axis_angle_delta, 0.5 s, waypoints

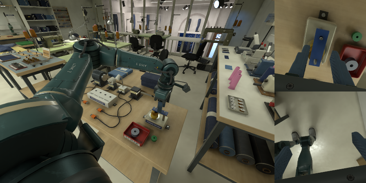R 379 -332 181, 0 0 -100, 0 -100 0, 110. L 468 233 127, -1 1 -100, -98 -18 1, 38. Base. Head 42 35. Camera 95 59 500, 61 55 -57, 67 -74 0

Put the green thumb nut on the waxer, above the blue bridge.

right position: 0.0 0.0 0.0
left position: -8.1 -3.3 -4.2; rotation: 0.22 0.97 0.12 0.1
